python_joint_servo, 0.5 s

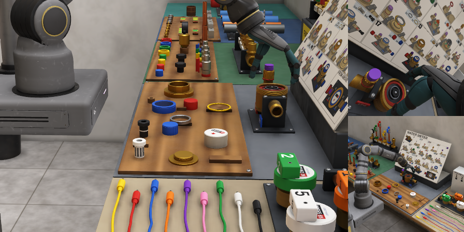R joints -47 38 -57 102 40 23 -5, 573 -7 929, 0 0 -100, 94 -35 0, 81, tips 14 -9 104, 19 89 105, 5 85 105. Torso joints 531. Base. Camera 389 -1261 1264, -3 95 -32, 100 3 0
arm.servo_j([-0.826, 0.665, -0.990, 1.779, 0.692, 0.407, -0.086])
arm.gripper.move(0.081)
arm.move_thumb(0.014, -0.009, 0.104)
arm.move_index(0.019, 0.089, 0.105)
arm.move_middle(0.005, 0.085, 0.105)
torso.move(0.531)
base.move(0.000, 0.000, 0.000)

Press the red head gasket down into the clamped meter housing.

arm.servo_j([-0.819, 0.673, -0.974, 1.784, 0.700, 0.390, -0.088])
arm.gripper.move(0.067)
arm.move_thumb(0.013, 0.001, 0.104)
arm.move_index(0.020, 0.078, 0.105)
arm.move_middle(0.006, 0.079, 0.105)
